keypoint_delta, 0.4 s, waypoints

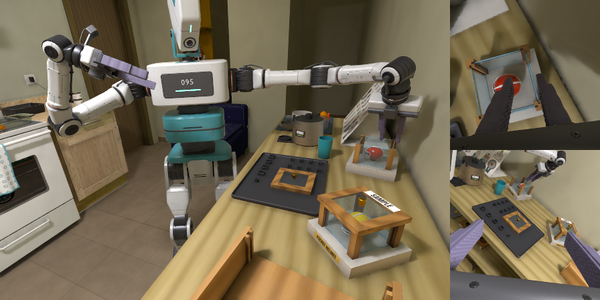R -238 74 742, 92 39 2, 16 -32 -93, 128. L 552 309 765, 33 88 34, 73 -1 -69, 36. Base. Camera 446, -2 39 92, 100 6 0

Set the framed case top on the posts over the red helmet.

R500500500 L401500509507499444550498472 B500500500
